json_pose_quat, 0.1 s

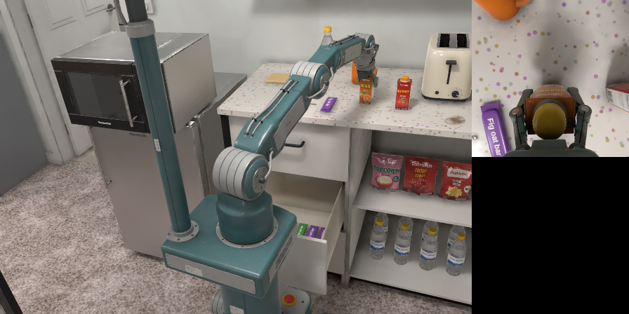R 806 -140 952, 46 -5 -89, -11 -99 0, 45. Camera -752 -443 1586, 74 43 -51, 45 -89 -10
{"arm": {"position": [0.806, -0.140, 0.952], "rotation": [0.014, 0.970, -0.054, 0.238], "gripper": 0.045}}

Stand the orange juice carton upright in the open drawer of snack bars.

{"arm": {"position": [0.802, -0.139, 0.960], "rotation": [0.014, 0.970, -0.054, 0.237], "gripper": 0.041}}
